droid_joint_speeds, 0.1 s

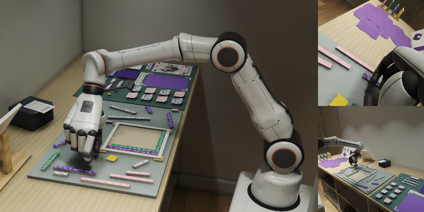R joints -6 29 79 10 92 -129, 621 194 48, -2 -1 -100, -13 99 -1, 14, tips 24 41 155, 25 91 157, 9 62 105, -14 57 94, -30 56 84. Torso joints 321. Base. Camera 100 1226 782, 26 -86 -43, -95 -32 6

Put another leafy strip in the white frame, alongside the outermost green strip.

[-0.20, 0.38, -0.47, 0.03, -0.06, 0.24, 0.89, 0.000, 0.000, 0.000, 0.000, 0.000, 0.000, 0.000, 0.000, 0.000, 0.000, 0.000, 0.000, 0.000, 0.000, 0.000, 0.000, 0.000, 0.000, 0.00]
